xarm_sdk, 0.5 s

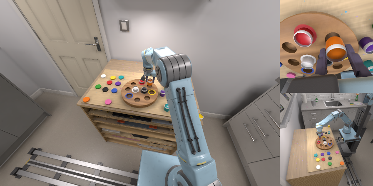R 612 248 92, 0 -1 -100, -1 -100 1, 38. Base. Camera 19 199 582, 67 12 -73, 18 -98 0
arm.set_servo_cartesian([611.6, 248.0, 91.6, 179.4, -0.1, -0.4])
arm.set_gripper_position(445)
base.move(0.0, 0.0, 0.0)

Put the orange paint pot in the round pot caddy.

arm.set_servo_cartesian([611.3, 249.0, 84.3, 179.9, 0.0, -0.4])
arm.set_gripper_position(3)
